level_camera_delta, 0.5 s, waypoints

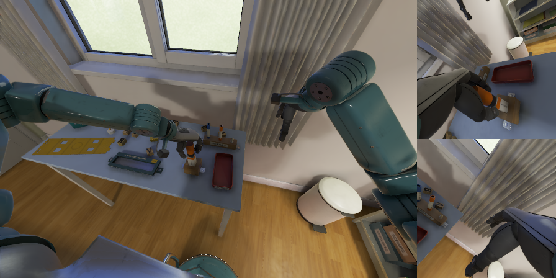R 238 300 345, 0 100 0, 29 0 96, 96, tips 15 -12 123, 21 106 124, 4 106 125. L -70 429 332, -1 100 0, -82 -1 -57, 37, tips 15 -20 124, 24 -73 125, 6 -73 126. Base. Camera 548, 0 73 69, 100 0 0

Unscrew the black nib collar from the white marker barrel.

R500500500 L500500502500572499501t500500500i500499500m500500500 B500500500
